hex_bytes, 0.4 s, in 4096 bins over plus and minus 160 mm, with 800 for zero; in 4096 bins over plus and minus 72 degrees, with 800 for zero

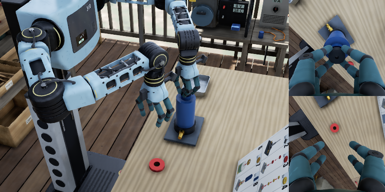R 4 742 837, 0 100 0, 67 0 -74, 54, tips 19 -35 131, 19 35 131, -19 35 131, -19 -35 131. L 125 812 1050, 0 100 0, 55 0 -84, 18, tips 19 17 131, 19 -17 131, -19 -14 130, -19 14 130. Base. Camera 1017, -2 62 78, 100 4 0

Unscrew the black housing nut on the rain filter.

80080080080080080084D8008008008008008008008008008008008008008027F47FC802277FD07FC7D17E78008377E380083E7E18007BE7E2800800800
